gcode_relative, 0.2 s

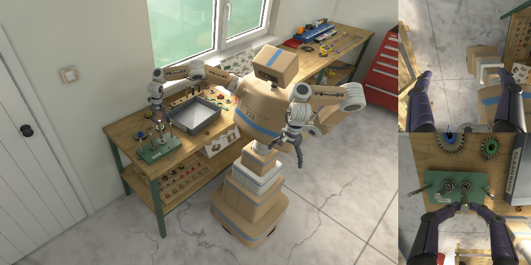R 473 -449 199, 0 0 -100, -100 1 0, 15, tips 0 -16 146, 0 16 146. L 329 281 366, 0 0 -100, 0 -100 0, 126, tips 0 75 146, 0 -74 147. Base. Camera 1102 569 1151, -51 -55 -66, -73 68 0

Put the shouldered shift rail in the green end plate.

T1 G91 G1 X-1.3 Y0.4 Z-8.7 A0.0 B0.8 C0.0 S0.1
T2 G91 G1 X-0.3 Y0.0 Z0.1
